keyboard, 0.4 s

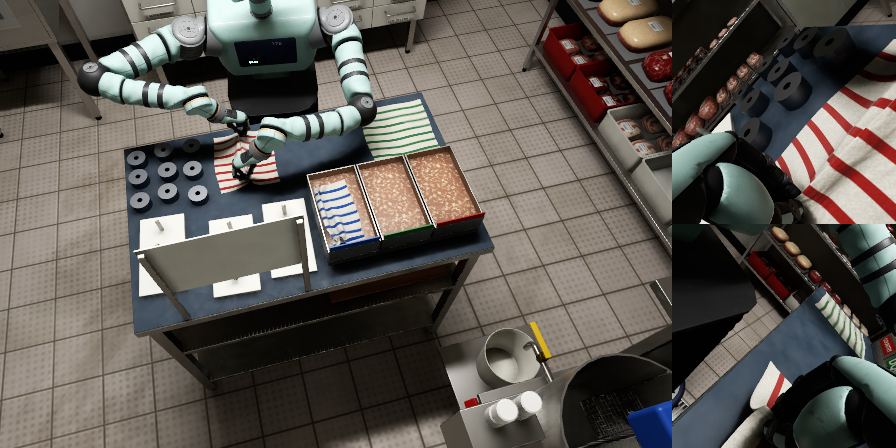R -298 1188 1019, 0 100 0, 97 0 25, 0, tips 15 37 102, 17 49 104, 6 41 106. L -261 1190 856, 0 100 0, 97 0 25, 0, tips 12 -36 102, 16 -47 105, 4 -48 103. Base. Camera 2075, 0 87 50, 100 0 0

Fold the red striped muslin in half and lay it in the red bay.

R> r4 L> r3
